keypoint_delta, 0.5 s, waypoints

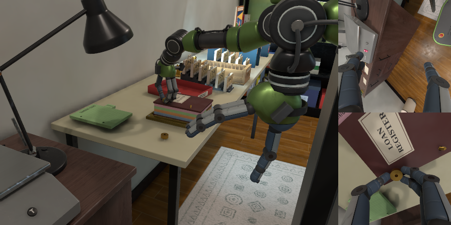R -2 395 1086, 1 100 -1, 62 -1 -78, 21, tips 0 -18 145, 12 22 147, -12 19 146. L 109 260 448, -59 81 6, 81 59 -6, 126, tips 0 75 145, 12 -74 147, -12 -74 147. Base. Camera 1286, 1 39 92, 100 -3 0

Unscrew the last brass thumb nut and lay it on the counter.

R504500501531499517463500485t500494500i500502500m500505500 L500500500500500500500500501 B500500500
